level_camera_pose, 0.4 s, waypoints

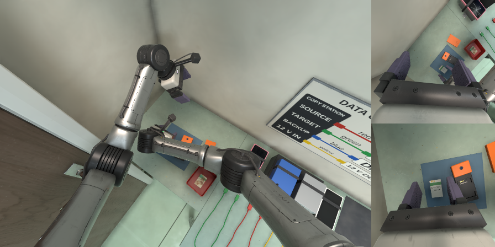R -80 764 294, 32 81 49, 84 0 -54, 57. L -4 556 392, 53 85 -2, -4 0 -100, 94. Head -5 66. Camera 847, 0 91 41, 100 0 0
R480691324532581549584500446057 L499639348553585498496500400094 E500500

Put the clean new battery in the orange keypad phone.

R480693323532581550584500446057 E502500
